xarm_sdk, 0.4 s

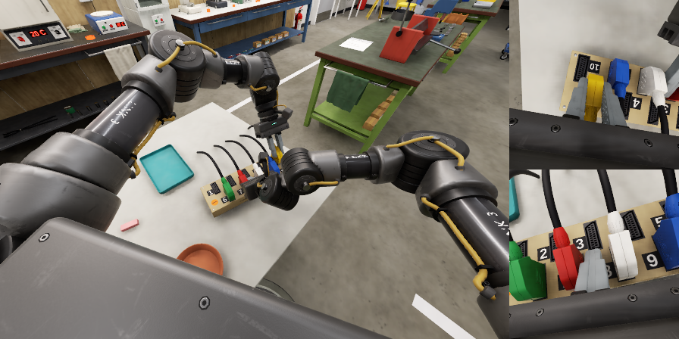R 460 142 57, 52 53 -67, 71 -70 -1, 0. L 578 77 100, -36 -40 -84, -75 67 0, 19. Base. Head 17 52. Camera 117 22 574, 59 18 -78, 30 -95 0
right.set_servo_cartesian([459.7, 142.3, 57.3, -179.6, -47.6, 45.1])
right.set_gripper_position(0)
left.set_servo_cartesian([577.8, 77.2, 100.2, 179.9, -32.9, -131.7])
left.set_gripper_position(148)
base.move(0.0, 0.0, 0.0)
head.move(17.3, 51.7)

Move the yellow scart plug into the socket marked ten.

right.set_servo_cartesian([461.2, 140.5, 37.5, -179.8, -45.1, 45.5])
left.set_servo_cartesian([572.6, 36.9, 93.2, 179.8, -33.0, -131.6])
left.set_gripper_position(0)
base.move(0.1, 0.0, 0.0)
head.move(17.1, 51.7)
